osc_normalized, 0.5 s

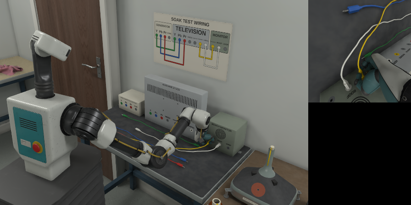R 606 -500 819, 52 -57 -64, 11 79 -61, 0, tips 20 38 104, 19 57 108, 6 46 62, -10 44 56, -22 42 51. Base. Camera -692 -798 1703, 81 39 -44, 44 -90 0

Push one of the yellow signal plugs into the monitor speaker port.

[0.008, 0.002, -0.002, 0.480, -0.192, 0.031, 1.00, 0.000, 0.000, 0.000, 0.000, 0.000, 0.000, 0.000, 0.000, 0.000, 0.000, 0.000, 0.000, 0.000, 0.000, 0.000, 0.002, -0.001, 0.001]
